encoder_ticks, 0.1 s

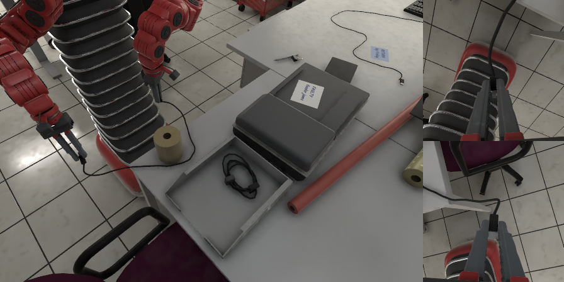R joints 48 -1 30 36 71 -30 -158, 399 -341 81, 35 3 -94, -34 -93 -16, 14. L joints -39 2 31 32 78 -39 -73, 346 -2 70, -10 4 -99, 48 -87 -9, 9. Torso joints 734. Camera 981 -352 730, -42 43 -80, 69 72 2
2591,2039,2394,2453,2857,1705,249,14,1608,2074,2405,2414,2931,1609,1214,9,734

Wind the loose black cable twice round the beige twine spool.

2593,2039,2394,2453,2858,1705,250,0,1452,2086,2387,2390,2874,1607,1399,0,733
